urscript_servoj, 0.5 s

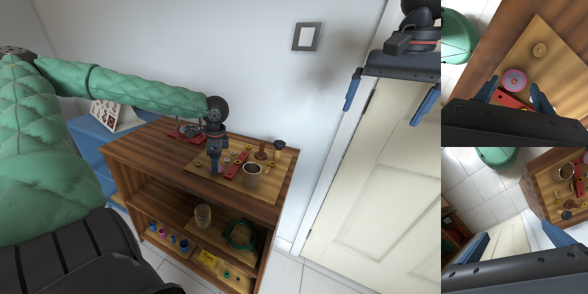R joints 114 24 -86 104 -65 98 -97, 639 62 1110, 0 0 -100, 0 100 0, 110. L joints -11 106 7 136 98 -76 -5, 502 434 848, 0 0 -100, 79 62 0, 67. Torso joints 480. Camera 125 65 1260, 62 57 -54, 68 -74 0
servoj([1.9940, 0.4149, -1.4994, 1.8157, -1.1379, 1.7020, -1.6978]) # right
rq_move(0) # right
servoj([-0.1859, 1.8574, 0.1274, 2.3656, 1.7130, -1.3229, -0.0804]) # left
rq_move(99) # left
set_torso([0.480])

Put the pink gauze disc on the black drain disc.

servoj([-0.2132, 1.8578, 0.1252, 2.3654, 1.6910, -1.3024, -0.0755]) # left
